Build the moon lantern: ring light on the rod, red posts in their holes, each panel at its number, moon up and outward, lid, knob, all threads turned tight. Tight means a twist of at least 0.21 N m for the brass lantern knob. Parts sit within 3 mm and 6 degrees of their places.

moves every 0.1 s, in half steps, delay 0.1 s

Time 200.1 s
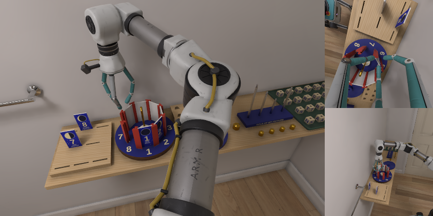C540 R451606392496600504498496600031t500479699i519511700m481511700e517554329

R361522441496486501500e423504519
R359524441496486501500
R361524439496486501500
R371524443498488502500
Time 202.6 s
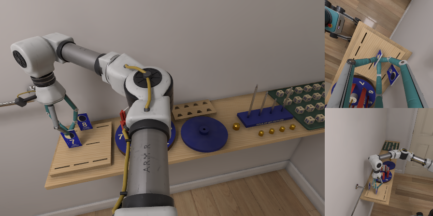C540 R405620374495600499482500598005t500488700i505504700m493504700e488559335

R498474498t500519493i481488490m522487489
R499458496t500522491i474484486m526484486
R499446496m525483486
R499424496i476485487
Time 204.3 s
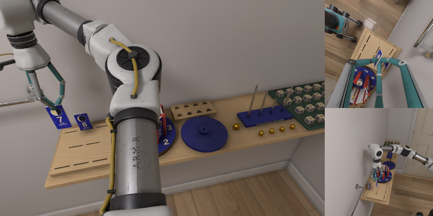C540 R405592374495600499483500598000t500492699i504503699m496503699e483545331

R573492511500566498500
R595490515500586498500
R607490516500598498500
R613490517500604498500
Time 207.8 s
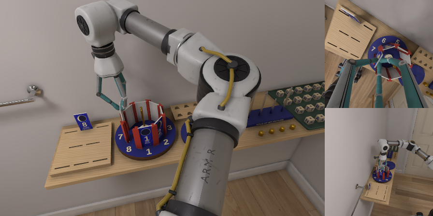C540 R456605383501600506598498518000t500492699i504503699m496503699e525550325

R499550496
R498534498
R498518498
hold
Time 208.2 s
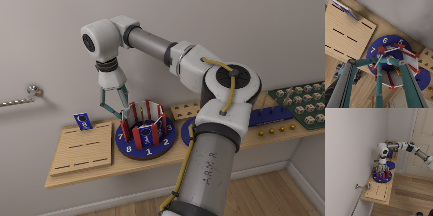C540 R456615382501600506598498518000t500492699i504503699m496503699e526554325

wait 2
R498498498t500516494i482489491m519488491
R498500498t500505498i494496497m507496497
Rt500499500i501500500m499500500
Rt500499500i501500500m499500500
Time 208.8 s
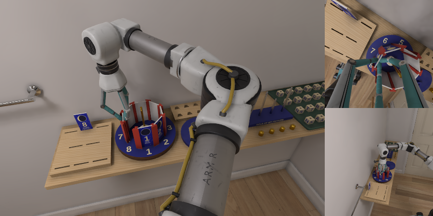C540 R456616383500600506598499518001t500491699i505504699m496504700e527555325

R498492498t500499500i501501500m498501500
R498484498t500498500i502501500m498501500e498490498
R496466497t500495500i506503500m494503500
R492452498500494500500t500489500i511505500m489505500
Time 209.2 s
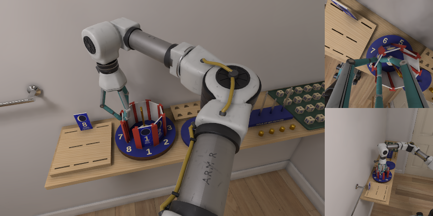C540 R456615383500600505598499518007t500488699i507505700m493506700e526554325

R473444503500474498500t500489500i511505500m488505500
R449448512502452498500t500494500
R418468520503424496500
R397494526503404495500
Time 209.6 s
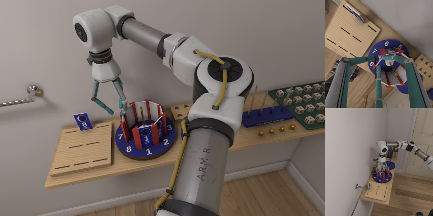C540 R451607384500600506594498534031t500477699i519511700m481511700e522550326

R386516530504390493500
R379524530506386493500
R382524529506386493500
R382522529506386493500
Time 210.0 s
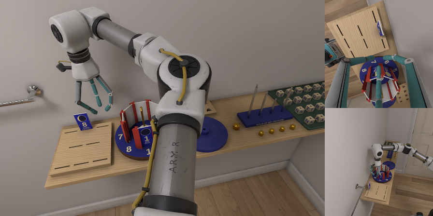C540 R432609390500600507557494582032t500478699i519511700m480511700e506551331

R388522528506392493500
R397522526506402493500
R423522519505424495500
R449520512505448497500
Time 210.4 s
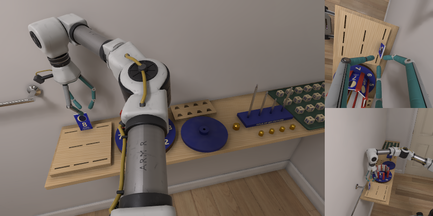C540 R414613395499600509499491600032t500478699i519511700m480511700e487553334

R474512505504472499500
R490506500502488500500
hold
hold
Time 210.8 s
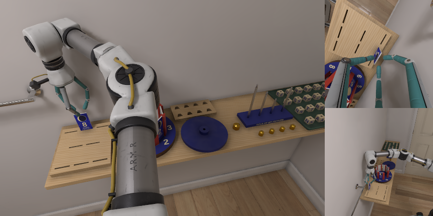C540 R409616396498599510482489598032t500478699i519511700m480511700e481555334

hold
R498508498t500505500i495497500m505497500
R498520500
R498526500t500505500m505497500
R498524500t500505500i495497500m505497500
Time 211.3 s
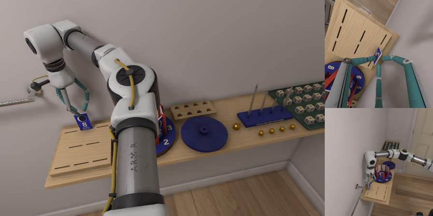C540 R409618397498599510482490598022t500482699i515509700m485509700e481556334

R498514498t500505500m505497500
Rt500505500i495497500m505497500
Rt500505500i495497500m505497500
Rt500505500i495497500m505497500
